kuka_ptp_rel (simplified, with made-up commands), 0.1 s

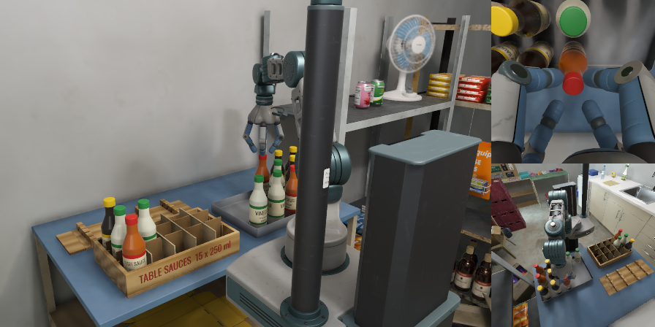R joints 51 -31 22 83 0 74 -66, 557 -274 207, 0 0 -100, 70 72 0, 40, tips 0 -29 157, 29 0 157, 0 30 158, -30 0 158. Torso joints 589. Base. Camera -469 641 613, 73 -60 -32, -63 -78 1

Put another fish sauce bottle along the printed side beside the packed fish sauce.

PTP_REL {A1 0.18, A2 -0.25, A3 0.64, A4 1.40, A5 0.00, A6 -2.04, A7 0.07}
GRIP(37.5)
SET_thumb({thumb_x 0.0, thumb_y 3.1, thumb_z 0.2})
SET_index({index_x -2.9, index_y 0.0, index_z 0.0})
SET_middle({middle_x 0.0, middle_y -2.9, middle_z 0.0})
SET_ring({ring_x 3.0, ring_y 0.0, ring_z 0.0})
